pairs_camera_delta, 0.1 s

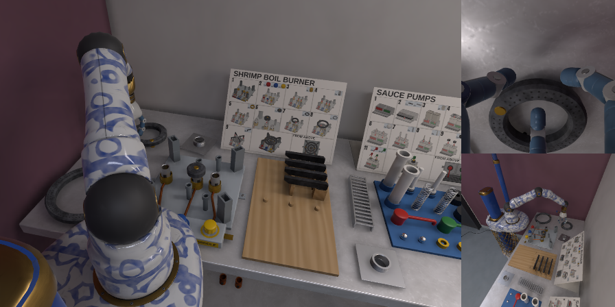R -359 -61 1086, -6 78 63, -48 -57 67, 52, tips 0 -34 146, 30 17 146, -29 17 146. Base. Camera 701, 6 -78 -62

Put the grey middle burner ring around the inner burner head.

position x=+2 y=-4 z=+0 rotation rx=-0.1 ry=+1.4 rz=+1.1 grip=+1 thumb thumb_x=+0 thumb_y=+0 thumb_z=+0 index index_x=+0 index_y=+0 index_z=+0 middle middle_x=-1 middle_y=+0 middle_z=+0 | base forward=+0 left=+0 turn_left=+0.0
